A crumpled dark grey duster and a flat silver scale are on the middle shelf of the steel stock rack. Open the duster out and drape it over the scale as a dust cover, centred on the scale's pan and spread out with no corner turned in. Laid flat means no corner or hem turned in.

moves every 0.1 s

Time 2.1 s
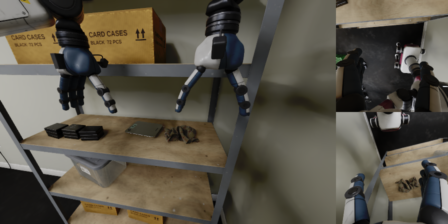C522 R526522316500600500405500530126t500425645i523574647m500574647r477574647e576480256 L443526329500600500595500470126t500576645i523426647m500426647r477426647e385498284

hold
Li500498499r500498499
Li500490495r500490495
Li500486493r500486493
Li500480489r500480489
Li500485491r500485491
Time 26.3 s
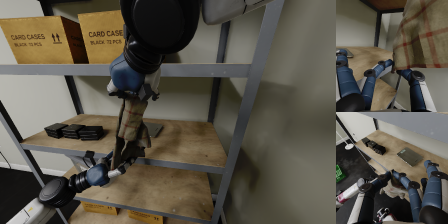C522 R472517327453556568582500557000t500491645i523578645m500506648r477578645e566472245 L462584336588483544543488410000t500509646i523403634m500494648r477403634e381610239

R498507507499498500500 L480494492490502501500i500506505r500506505
R498510510499497500500 L471492489486503502500i500507505r500507505
R498513512499496500500 L462489486482503502500i500507504r500507504
R498516514500496499500 L457485484479503502500i500506504r500506504
R497520515500496500500 L456480484477503503500i500506504r500506504e476454480
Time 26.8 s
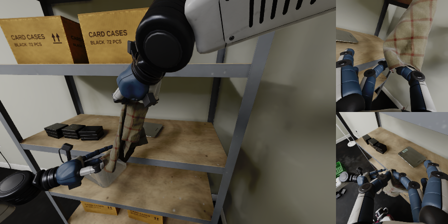C522 R471523332450557565579500561000t500491645i523578645m500506648r477578645e566476252 L446579330590498543540466415000t500509645i523412640m500495648r477412640e369593230

R496523515500496500500 L457476486477502504500i500506503r500506503e479453486
R497527515501496501500 L459472488477502506500i500502501r500503501
R497529514501496501500 L460469491476501507500i500501500r500501500
R496531513501496501500e489508511 L462465493476500508500i500502501r500503501
R495533513502497502500e488509513 L466462494476500509500r500504502
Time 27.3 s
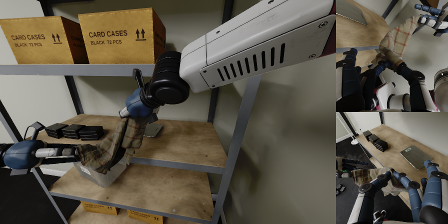C522 R468539340444555562574500567000t500491645i523578645m500506648r477578645e562480260 L423563324589529535546436438000t500509645i523418643m500495648r477419644e360571227

R494537509502497502500e497518522 L474460497476499510500i500503501r500504502
R493539505502497502500e515537538 L483458499476497509500r500503501
R490543501504497503500e530561552 L497456503477494509500i500502501
R488543498505497505500e531579555 L511454507478492509500i500502501
R486542493506498506500e523586546 L523456509480490507500
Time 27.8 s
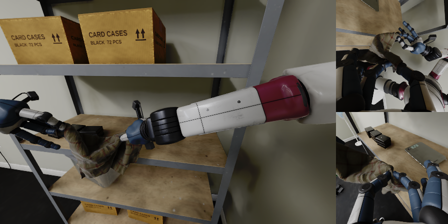C522 R463561341437548561570500571000t500491645i523578645m500507648r477578645e570504280 L420541324579557525562426474000t500509645i523421645m500495648r477423645e355553243

R486540490506499506500e515583534 L530460509483489506500
R486535489505499505500e507579524 L530465509487490505500
R488530489504499505500e504572515 L527470508489491504500
R491523492503499504500e502556508 L521477506492493502500
R494515495503499502500e501537503 L514485504495495501500
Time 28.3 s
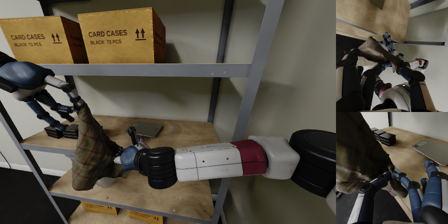C522 R457576336433539563569501572000t500491645i523578645m500507648r477578645e574542292 L433526328570567523570428499000t500509645i523422645m500495648r477423645e359544270

R497508497e500520501 L506493502
Re500507500 L502498500499499500500
hold
L500500500
hold
